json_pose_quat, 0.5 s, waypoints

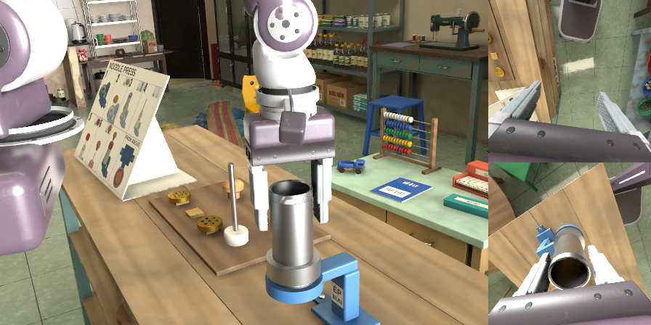R -22 -482 1024, 0 0 -100, 6 100 0, 62. L 347 -39 1193, 0 0 -100, 0 100 0, 94. Base. Camera -552 -321 1287, 92 -19 -33, -22 -97 -6
{"right": {"position": [-0.022, -0.482, 1.024], "rotation": [0.000, 0.032, 0.999, 0.002], "gripper": 0.062}, "left": {"position": [0.347, -0.039, 1.193], "rotation": [0.000, 0.000, -1.000, -0.001], "gripper": 0.094}, "base": [0.000, 0.000, 0.000]}

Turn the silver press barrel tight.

{"right": {"rotation": [-0.002, 0.033, 0.999, -0.002], "gripper": 0.040}, "left": {"rotation": [0.000, 0.000, -1.000, 0.000]}}
